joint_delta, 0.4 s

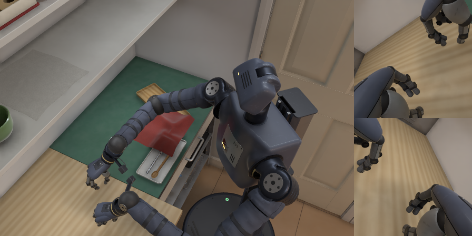R joints 48 36 -52 97 35 -72 39, 609 -171 862, 1 0 -100, 99 14 1, 24, tips 15 25 124, 24 62 126, 7 66 125, -10 40 66, -21 39 60. L joints 53 14 -57 84 34 -71 27, 610 -9 860, 0 0 -100, -88 47 0, 24, tips 15 -25 124, 24 -62 126, 6 -66 125, -10 -40 66, -22 -39 60. Torso joints 677. Base. Camera 574 622 2105, -24 -62 -74, -94 34 2

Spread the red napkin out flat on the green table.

R500500500500500500500487t500506500i500495500m500492500r500500500l500500500 L500500500500500500500487t500493500i500505500m500508500r500500500l500500500 B500500500
